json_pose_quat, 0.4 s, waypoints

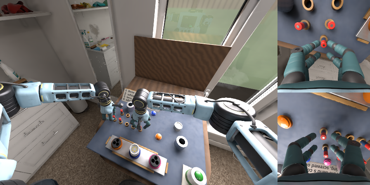R 425 39 58, 0 0 -100, -1 100 0, 36, tips 19 -26 131, 19 26 131, -19 26 131, -19 -26 131. L 451 230 58, 0 0 -100, -100 -7 0, 16, tips 18 16 131, 19 -16 131, -19 -16 131, -19 16 131. Base. Camera 136 12 595, 71 9 -69, 13 -99 0
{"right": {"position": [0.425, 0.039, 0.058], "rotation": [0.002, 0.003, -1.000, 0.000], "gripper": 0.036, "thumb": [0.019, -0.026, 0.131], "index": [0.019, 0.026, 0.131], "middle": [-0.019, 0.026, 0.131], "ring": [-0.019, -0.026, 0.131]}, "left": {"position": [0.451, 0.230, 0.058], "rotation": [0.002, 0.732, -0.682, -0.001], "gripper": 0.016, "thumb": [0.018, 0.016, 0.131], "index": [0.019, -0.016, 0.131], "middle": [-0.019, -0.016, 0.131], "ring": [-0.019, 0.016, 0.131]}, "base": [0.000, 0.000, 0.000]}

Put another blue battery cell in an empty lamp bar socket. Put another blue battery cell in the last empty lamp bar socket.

{"right": {"position": [0.426, 0.040, 0.059], "rotation": [0.000, 0.038, -0.999, 0.001], "gripper": 0.015, "thumb": [0.018, -0.016, 0.130], "index": [0.019, 0.012, 0.129], "middle": [-0.019, 0.013, 0.129], "ring": [-0.019, -0.012, 0.129]}, "left": {"position": [0.453, 0.232, 0.060], "rotation": [0.001, 0.709, -0.706, 0.001], "gripper": 0.000, "thumb": [0.018, 0.009, 0.129], "index": [0.019, -0.008, 0.128], "middle": [-0.019, -0.008, 0.128], "ring": [-0.019, 0.007, 0.128]}}
